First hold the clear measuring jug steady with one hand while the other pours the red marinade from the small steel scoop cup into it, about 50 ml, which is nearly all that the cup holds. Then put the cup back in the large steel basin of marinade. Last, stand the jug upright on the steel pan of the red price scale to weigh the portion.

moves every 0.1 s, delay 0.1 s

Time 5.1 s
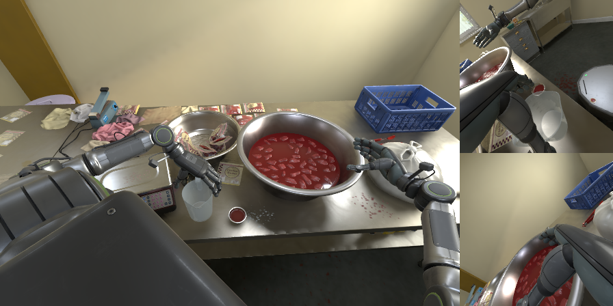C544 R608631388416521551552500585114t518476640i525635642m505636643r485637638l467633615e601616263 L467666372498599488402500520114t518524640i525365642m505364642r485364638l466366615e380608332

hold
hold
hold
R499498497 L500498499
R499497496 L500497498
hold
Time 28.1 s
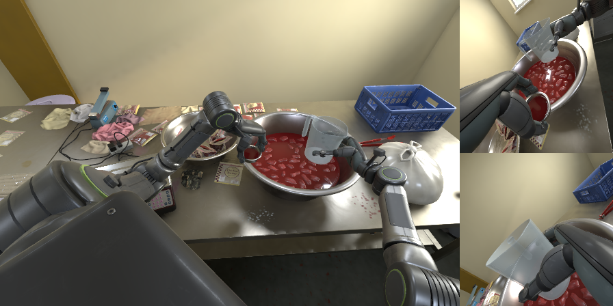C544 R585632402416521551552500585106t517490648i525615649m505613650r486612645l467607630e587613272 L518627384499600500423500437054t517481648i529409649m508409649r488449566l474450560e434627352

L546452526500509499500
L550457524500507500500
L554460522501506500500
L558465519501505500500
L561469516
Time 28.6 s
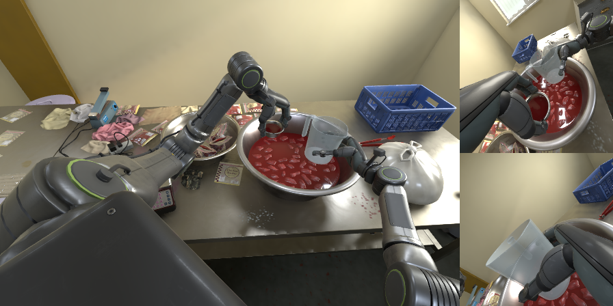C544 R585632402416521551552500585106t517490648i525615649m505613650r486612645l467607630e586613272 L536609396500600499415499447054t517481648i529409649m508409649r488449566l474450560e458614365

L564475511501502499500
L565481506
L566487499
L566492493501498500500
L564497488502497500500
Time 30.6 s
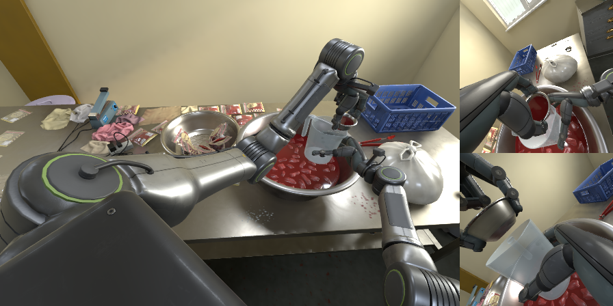C544 R587636401417521551553500585106t517490648i525615649m505613650r486612645l467607630e588617271 L593605392500600500416500445054t517481648i529409649m508409649r488449566l474450560e515608350

Rt498527504i500480502r499495500l501499500
hold
hold
L500498498497499498500
L500498498494499496500
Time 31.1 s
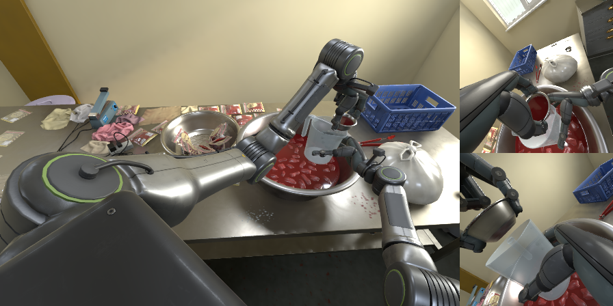C544 R587636401417521551553500585106t518490647i525614649m505612650r485611645l468606630e588617271 L593605392500600500416500445054t517481648i529409649m508409649r488449566l474450560e515608350

L499498499489499493500
L498498500485500490500
L497498501483500489500
L498498501483500489500
L498498501485500490500
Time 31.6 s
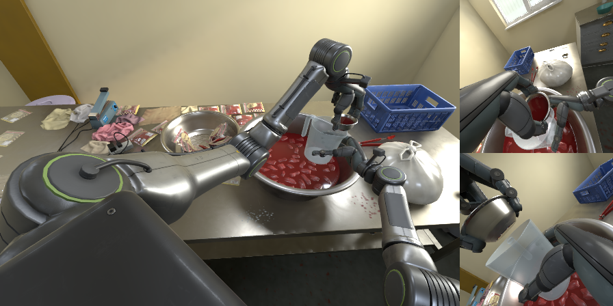C544 R587631403416521551552500586106t518490647i525614649m505612650r485611645l468606630e589612273 L593601394509599486417500444054t517481648i529409649m508409649r488449566l474450560e510602357

L499498500486500490500
L498499500487500491500
L498499500487499491500
L498499501487499492500
L498499501488499492500
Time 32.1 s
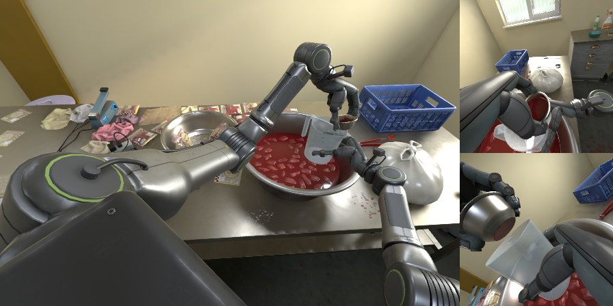C544 R587636401417521551553500585106t518490647i525614649m505612650r485611645l468606630e588617271 L593605392521592468416500445054t517481648i529409649m508409649r488449566l474450560e502607360

L498498501488500492500
L498498501488500491500
L497498501488500491500
L497498501488500491500
Rr501495500l499500500 L497498501488500492500
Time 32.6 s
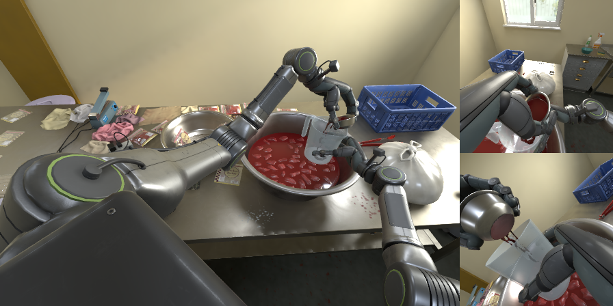C544 R587636401417521551553500585106t518490647i525614649m505612650r485611645l468606630e588617271 L593604392532581451417500445054t517481648i529409649m508409649r488449566l474450560e496608362

L498498502488500492500
L498497501488500492500
L498497501488500492500
L497497502488499492500
L497497502487499492500
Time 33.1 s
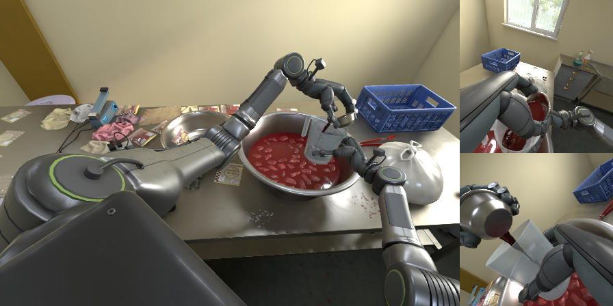C544 R587636400417521551553500585106t517490647i524614649m505612650r485611645l467606630e588617271 L593603393540568438416500445054t517481648i529409649m508409649r488449566l474450560e491608364

L497497502488499492500
L497497501488500492500
L498497501490500493500
L498497500492500495500
hold
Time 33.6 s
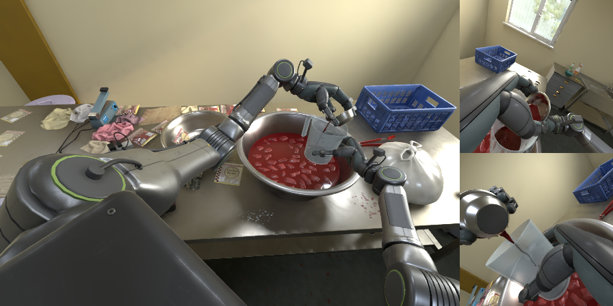C544 R587636400417521551553500585106t517490647i524614649m505612650r485611645l467606630e588617271 L592602394546553429417499445054t517481648i529409649m508409649r488449566l474450560e488610364

L499498498498500498500
hold
hold
hold
hold
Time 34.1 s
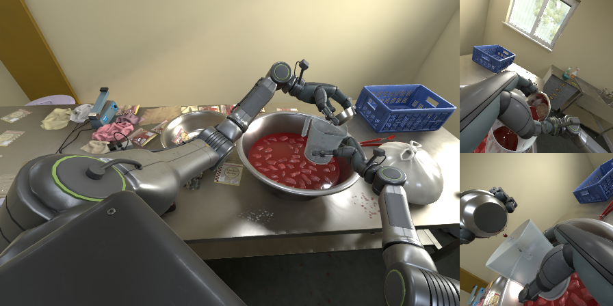C544 R587636400417521551553500585106t517490647i524614649m505612650r485611645l467606630e588617271 L592602394548547426417500445054t517481648i529409649m508409649r488449566l474450560e487610364

hold
hold
L500498497503500502500
L501497496506500504500
L502496495511500507500
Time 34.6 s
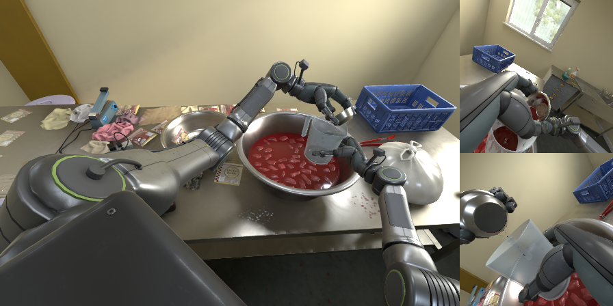C544 R587636400417521551553500585106t517490647i524614649m504612650r485611645l467606630e588617271 L592602394548547426417500445054t517481648i529409649m508409649r488449566l474450560e487610364

L503496494515500510500
Rt497527504i501481502l501500500 L500495495518500512500
L495494498518500512500
L483493505517499511500
L470493513515499510500
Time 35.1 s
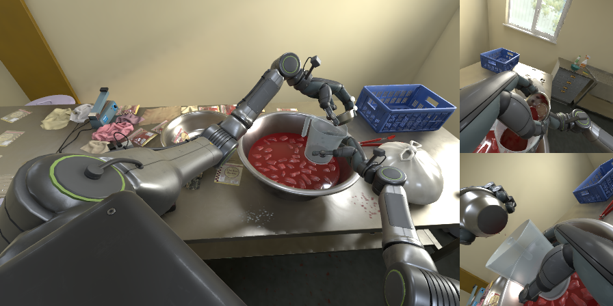C544 R587636400417521551553500585106t516490647i525614649m505612650r485611645l468607630e588617271 L592602394541566438417500445054t517481648i529409649m508409649r488449566l474450560e490608365

L456495522514498509500
L447498529512497509500
L444504533512496509500
Rt500527504l499498501 L445511535512496509500
L451521535513495510500
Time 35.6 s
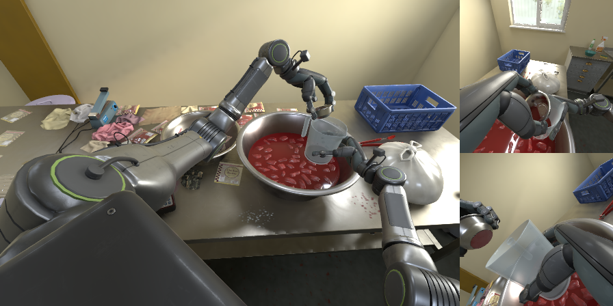C544 R587636401417521551553500585106t516490647i525614649m505612650r485611645l468608629e588617271 L575602404533582453419500442054t517481648i529409649m508409649r488449566l474450560e480605370

L457531535513495510500
L468541534513495511500
L476550533513494511500
L487557530513494511500
Rt501527504i500482501m500488499l500499500 L495561528512494511500
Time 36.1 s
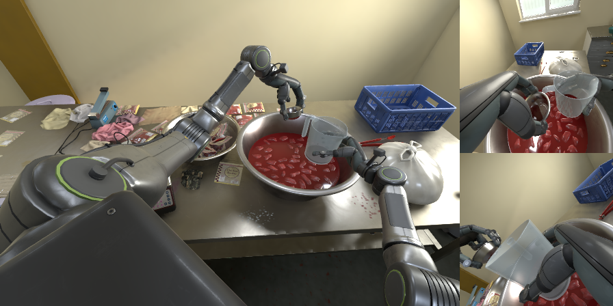C544 R584632401416521551552500585105t516490647i525614649m505612650r485611645l467607630e586613272 L555612420524593471424500435054t517481648i529409649m508409649r488449566l474450560e467604371

L503564525512495511500
L509565523511495510500
L513566521511495509500
L516566520510495509500
L519565519510495508500
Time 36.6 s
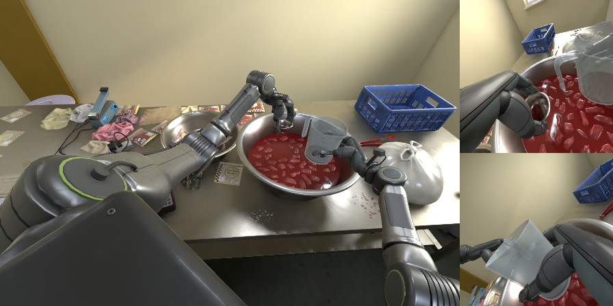C544 R584632401416521551552500585104t517490647i525613649m505612649r485611645l467607629e586613272 L555638433512598487429499430054t517481648i529409649m508409649r488449566l474450560e473612364

L520564518509495508500
L519561515508496507500
L517557512507497505500
L512550507505498503500
L507543502
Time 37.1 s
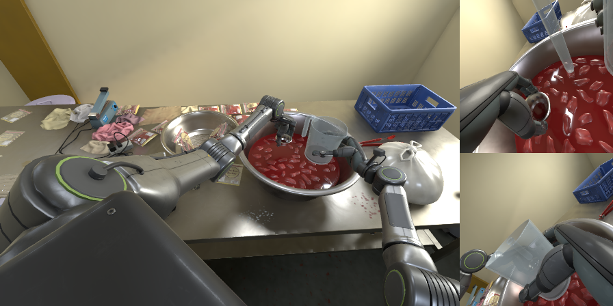C544 R587636400417521552553500585104t517490647i525613649m505612649r485611645l467607629e588617271 L564668441501600497433498426054t517481648i529409649m508409649r488449566l474450560e489616359

L504533499502499501500
L502525497
L501516497
L501510497
hold
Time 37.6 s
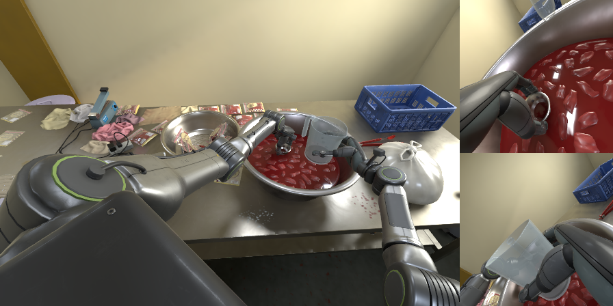C544 R587636400417521552553500585104t517490647i525613649m505612649r485611645l467607629e588617271 L566682442499600499434499425054t517481648i529409649m508409649r488449566l474450560e495615358

hold
L499499497501500500500
L499498497
hold
hold
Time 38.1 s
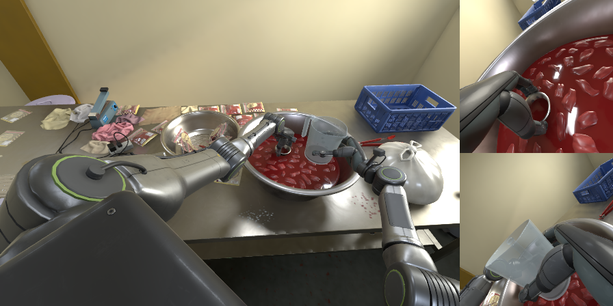C544 R587636400417521551553500585104t517490647i525613649m505612649r485611645l467607629e588617271 L566684442499600500434499425054t517481648i529409649m508409649r488449566l474450560e496615358

hold
hold
L499497496
hold
hold
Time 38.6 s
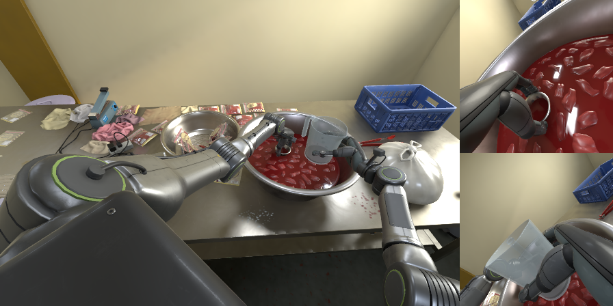C544 R587636400417521551553500585104t517490647i525613649m505612649r485611645l467607629e588617271 L566684442499600500434500425054t517481648i529409649m508409649r488449566l474450560e496615357

hold
hold
Lt502480497l500500501
Rt501527504i499482501r500494501l501500500 Lt502488499i499504500m500504499r500501502l501502502
Lt501502500i499494500m500494500r500503507l501502504
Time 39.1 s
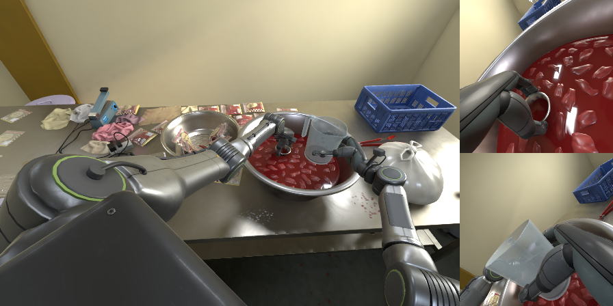C544 R587636400417521551553500585104t517490647i525613649m505612649r485611645l467607629e588617271 L566684442499600500434500425054t517481648i529409649m508409649r488449566l474450560e496615357

Lt500511500i499489500m500488500r501504508l501503509
Ri500482502r500496500l499501500 Lt500513500i500489500m500489500r500502508
Lr500500505
Lt500503500i500498500m500498500r500500502l500500502
Rl500499500 Lr500500502
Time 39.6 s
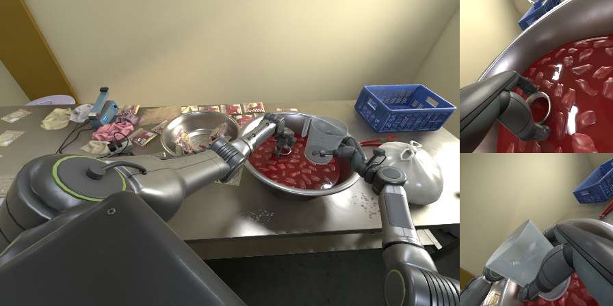C544 R587636400417521551553500585104t518490647i524614649m504612649r485611645l467608629e588617271 L566684442499600500434500425078t518492648i528396649m508396649r488452577l474454570e496615357

L499496497
L499491497
L499484497l501500500
L499474496
L499464495500502499500t500503500i500498500m500497500
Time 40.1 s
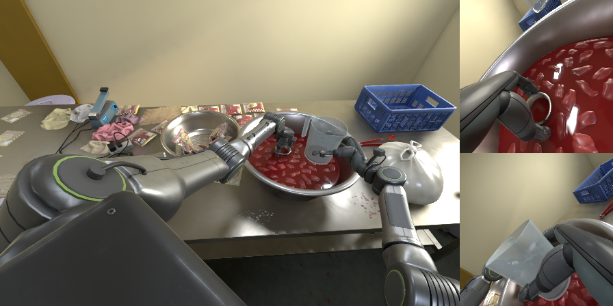C544 R587636400417521551553500585104t518490647i524614649m504612649r485611645l467607629e588617271 L566682442499600500434500425079t517493648i528396649m508396649r488453579l474454571e495616357

Rt499527504i500481501m501488499r500495500 L498455491499505498500t500506500i500494500m500494500
L498449487498508498500t500509500i500491500m500491500
L499442483497511497500t500510500i500490500m500490500
L502437480496513497500t500511500i500492500m500490500
L505435479495514497500t501510499i500495500m500490500
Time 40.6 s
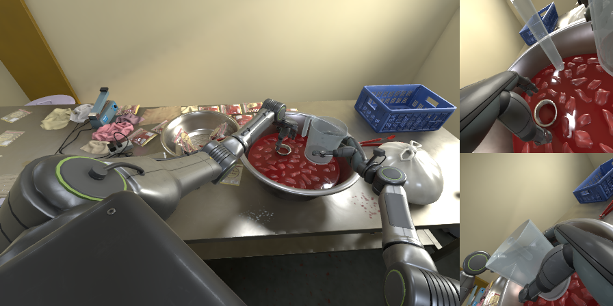C544 R587636400417521551552500585105t518490647i524613649m504612649r485611645l467607629e588617271 L566665439502600499429501430098t517502648i528386650m508386649r488452579l475454571e489618358

L508433479494515497500t501507499i500497500m500492500
L513433480494515497500i500496499
L516433481494514496500i500495499
L519434480494513497500
L522435478495513497500
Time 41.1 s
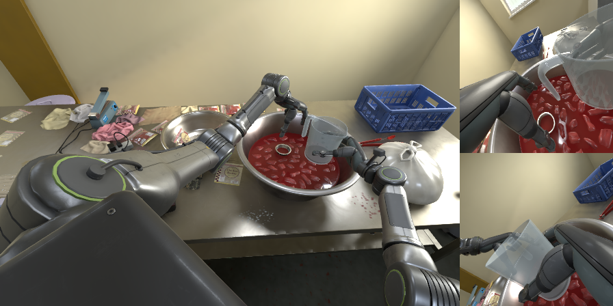C544 R584632401416521551552500585105t518490647i524613649m504612649r485611645l467607629e586613272 L567636432505600492417500445114t518513647i528377649m508375649r488452579l475454571e485607365

L524437475495514498500
L526441471496515498500
L527447465497515499500
Rt498527505 L528455457499516499500
L525466450500517500500
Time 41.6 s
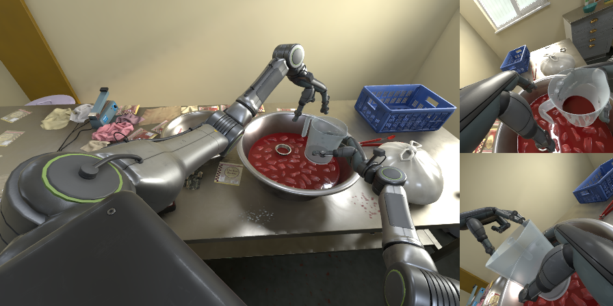C544 R587636400417521551553500585105t518490647i524613649m504612649r485611645l467607629e588617271 L579616421506599485407500462114t518513647i528375648m508375649r488452579l475454571e495597368

L521477446502517501500
Rt498528505i501480502m501487500r501494501l500501500 L516488450503514501500
L510495459503511501500
L505500474
Rt499527504i500479502r500495501
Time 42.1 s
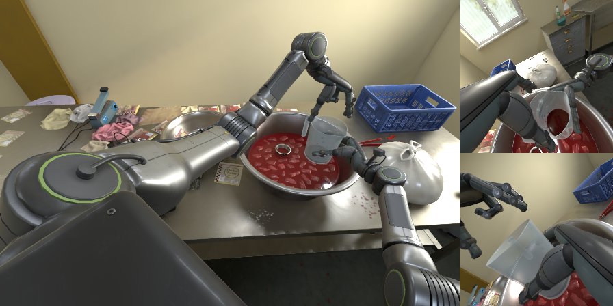C544 R587636400417521551553500585108t516489647i525615649m505614649r485612645l467609629e588617271 L587607402503599488402500483114t518513647i528375648m508375649r488452579l475454571e503598364

Rm500486500l500498501 L500500495
hold
Rt500527504
R499497496
hold
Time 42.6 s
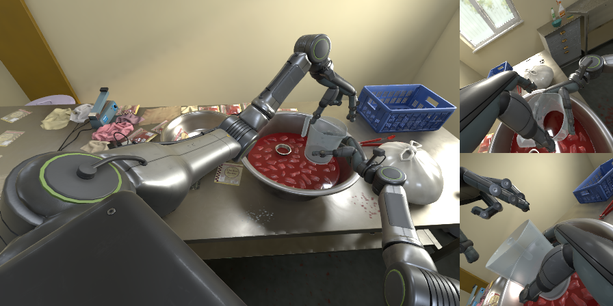C544 R587636401417521551553500585105t516490647i525614649m505612650r485611646l467608629e588617271 L588607399502599488401500485114t518513647i528375648m508375649r488452579l475454571e504599363

L500499498
L500499498500501500500
hold
Rt501527504 L500499498
hold
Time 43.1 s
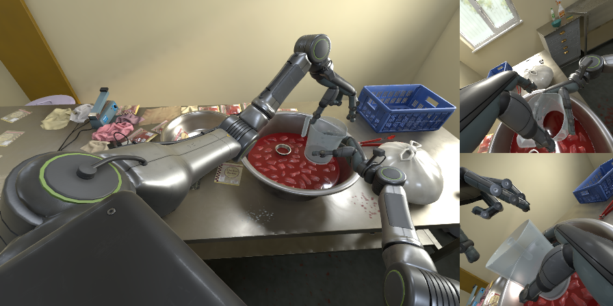C544 R587636400417521551553500585105t516490647i525614649m505612650r485612646l467608629e588617271 L588607400502599487401500486114t518513647i528375648m508375649r488452579l475454571e504599363

hold
hold
Lt500505498i499494497m499498498r500500502
Lt497514493i498484491m499489493r499496520l500501508
Lt500524485i498475482m498482488r495466549l498490537
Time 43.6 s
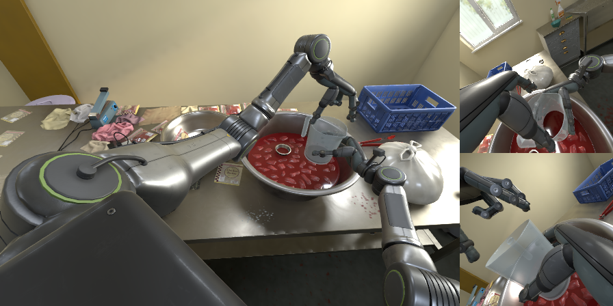C544 R587636400417521551553500585105t517491647i525614649m505612650r485611646l467608630e588617271 L588607400502599487401500486114t518514646i528375648m508375649r488453579l475454571e504599363

Lt499523484i498475480m498475482r494419547l492447552
Lt499515486i499486486m498485487r496406519l487404521
Lt500507492i499493492m499492491r501437495l491416491
Lm500496495r503476491l495454473
Rt502527504 Li500499498r502488493l501487487
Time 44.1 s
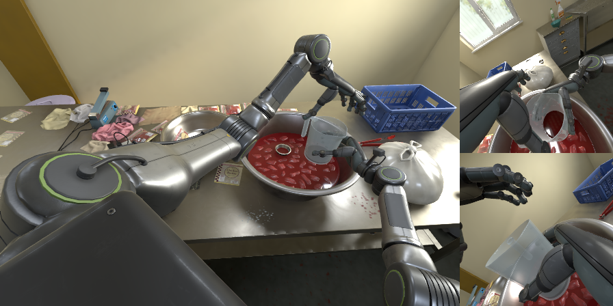C544 R587636400417521551553500585105t517491647i525614649m505612650r485611646l467608630e588617271 L588607400502599487401500486114t517543627i525347627m505349629r483357628l463365613e504599363

L500500498t500498501i500504503m500501502r501497500l503502503
L500505498t500494504i500508507m500506507r500503505l504508509
L500511498t500492508i500510509m500510509r500509509l503509510
L499519498501499500500t500489509i500511509m500511509r500510509l501508508
L498524498t500489509i500511509m500511509r500511509l500505504
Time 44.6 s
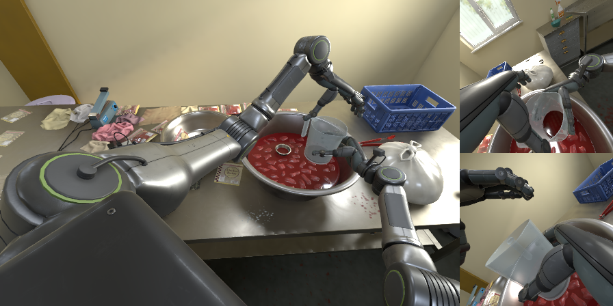C544 R587636400417521551553500585104t518491648i525614649m505612650r485611646l467607630e588617271 L588609400502599487401500486114t518538630i525353632m505352633r485353630l466360609e504600363

L498525498t500490507i500504504m500505504r500505504l500503503
L499523498t500493504i500504503m500505503r500505503l500503503
L500518498t500496502i500506503m500505503r500506504l500504503
Rt500527504 L500512498t500497502i500506504l500504503
L500507498t500496502i500504503m500504503r500503502
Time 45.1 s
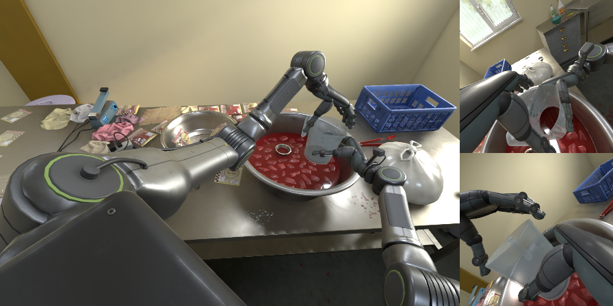C544 R587636400417521551553500585104t518491648i525614649m505612650r485611646l467607630e588617271 L587619400502599488401500485114t518524641i525365641m505364642r485365639l467369617e502606360

Lt500497501i500504502
Lt500504498i500501501m500501501
Lt500501500i500502501m500503502r500502501l499500500
Lt500496502i500505503m500506503r500505503l500504502
Lt500491505i500508504m500509504r500508503l500506504
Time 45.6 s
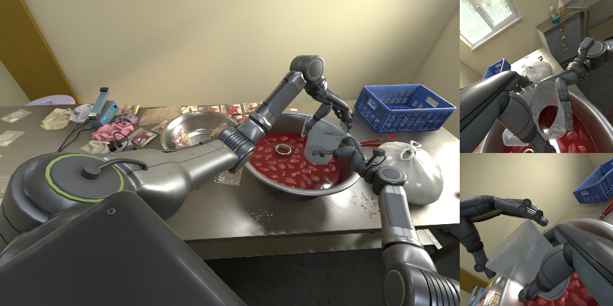C544 R587636400417521551553500585105t518490648i525614649m505612650r485611646l467607630e588617271 L588621400502599488401500485114t518523641i525369645m505369645r485368641l467373619e502607360

Lt500490505i501500500m500510502r500510502l500505503
Lt500496502i500501500m500504501r500506501
Lt501485504i499511504m500499500
Lt501475505i499518506m500501500
Lt501470504i499522506m500504500
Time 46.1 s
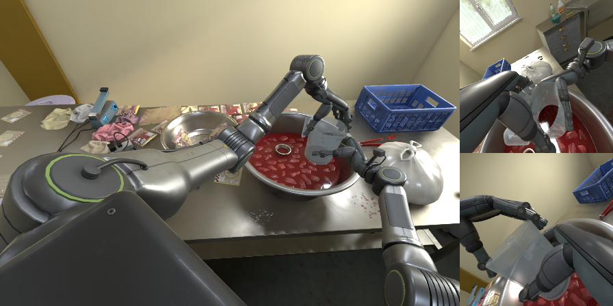C544 R587636400417521551553500585105t517491648i525614649m505612650r485611646l467607630e588617271 L587621400502599488401500485114t517519645i525369645m505379649r485379644l467380624e502607360

Li499523506
Rt500527504r501497500 Lm500504500
Lt500480503i498522506m500505501
hold
hold
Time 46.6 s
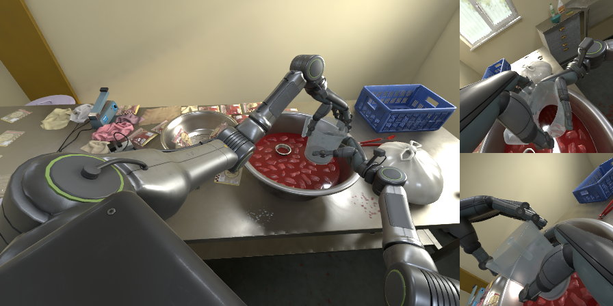C544 R587636400417521551553500585105t517491648i524614649m504612650r485612645l467607630e588617271 L587620400501599488401500485114t518510647i526368645m505378649r485379645l467380624e502607360

hold
Rt500525504i500482501m501488499
Rt500512503i500491501m500494500r500498500
Rt500501500i500500501m500500501r500501500
Rt500501500i500500501m500501500l500501500
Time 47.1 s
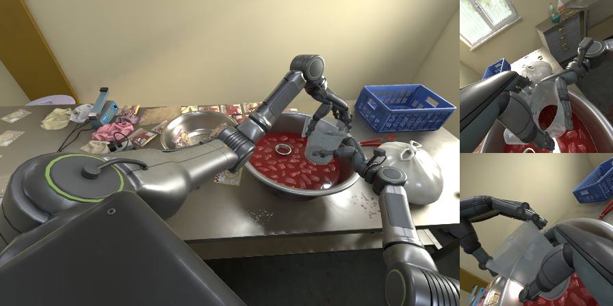C544 R587636400417521551553500585106t517489647i524614649m504613650r485612645l467607630e588617271 L587620400501599488401500485114t518511647i526368645m505378649r485379645l467380624e502607360

Rt500501500i500499500
Rt501500499i501498500r500501500l500501500 Lt499479503i498524507
Rt501499499i501500500m500501500r500502500l500502499
Rt501494497i501505501m500506500r500506500l500506498
Rt501490495i501509499m500512499r500511499l500509496
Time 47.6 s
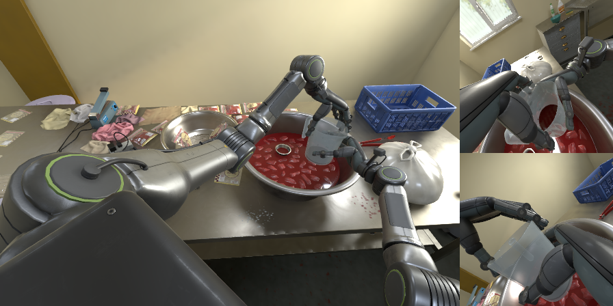C544 R587635400417520551553500585110t517488646i524618648m504614650r485614645l467609629e588617271 L587621400502599488401500485114t518511647i525367645m505378649r485379645l467380624e502607360

Ri501510497m500512497r500513497l500510496
Rt500496498i502508496l500509496 Lt499480502i498526507
Rt500498499i502508496l500506496
Rt500503501i500492503m501497501r500499501
Rt500511504i500487505m501494502r500494502l500499500
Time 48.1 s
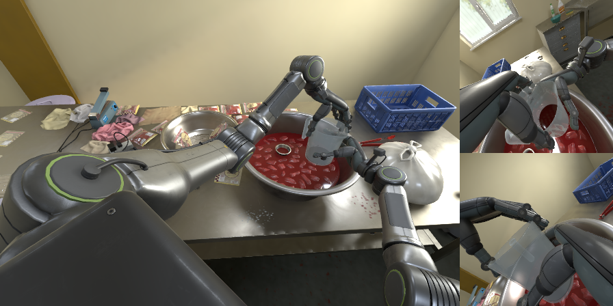C544 R587635400417520551553500585114t518478641i525631646m504628647r485628643l467622623e588617271 L587621400502599488401500485114t519510647i525368645m505378649r485379645l467380624e502607360

Rt500518505i499484505m500493502r500492502l500497502
Rt500513503 Lt497482502i499527507m501507500
Rt500506502m500496501r500495500l500497502
R500498495t500501500i500494501m500499500r500497500
R507498491t500501500i500499501m500501500r500501500l500501500
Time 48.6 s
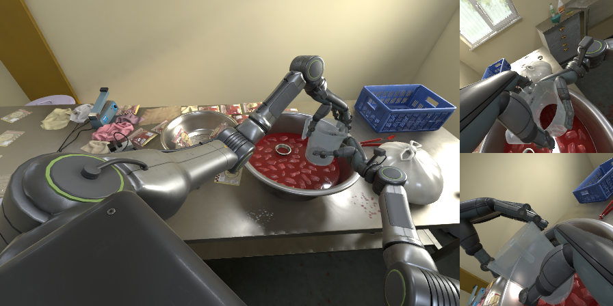C544 R587635400417520551553500585113t518490645i524622649m505620649r485620645l467620624e588617271 L587621400501599488401500485114t519510647i526368645m506378649r485379645l467380624e502607360

R517498484t500500499i500502500m500503500r500504500l500502498 Lt496483502
R531498477i500503500m500503500r500504500l500503498 L500497498500500500500
R541499471t500498500i500501500r500503500 L498497498i498528508
R545498469t500494498i500505497m500505498r500506499l500506497 L489497498500501500500
R545498469t500488496i501512494m500511494r500511495l500509494 L477496498500502500500
